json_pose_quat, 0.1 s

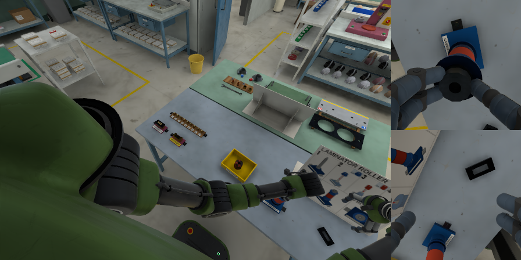R 549 -435 1081, 0 0 -100, -86 -51 0, 86, tips 0 -52 146, 12 51 147, -12 51 147. L 510 -208 1024, -10 6 -99, 90 -41 -11, 24, tips 0 22 145, 12 -20 146, -12 -19 146. Base. Camera 97 38 1826, 48 33 -81, 56 -83 0
{"right": {"position": [0.549, -0.435, 1.081], "rotation": [0.002, -0.868, 0.496, 0.001], "gripper": 0.086, "thumb": [0.000, -0.052, 0.146], "index": [0.012, 0.051, 0.147], "middle": [-0.012, 0.051, 0.147]}, "left": {"position": [0.510, -0.208, 1.024], "rotation": [0.050, -0.840, -0.540, 0.025], "gripper": 0.024, "thumb": [0.000, 0.022, 0.145], "index": [0.012, -0.020, 0.146], "middle": [-0.012, -0.019, 0.146]}, "base": [0.000, 0.000, 0.000]}

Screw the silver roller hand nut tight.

{"right": {"thumb": [0.000, -0.051, 0.146], "middle": [-0.012, 0.052, 0.147]}, "left": {"position": [0.510, -0.209, 1.025], "rotation": [0.044, -0.885, -0.463, 0.019], "gripper": 0.009, "thumb": [0.000, 0.000, 0.136], "index": [0.012, -0.004, 0.140], "middle": [-0.012, -0.001, 0.140]}}
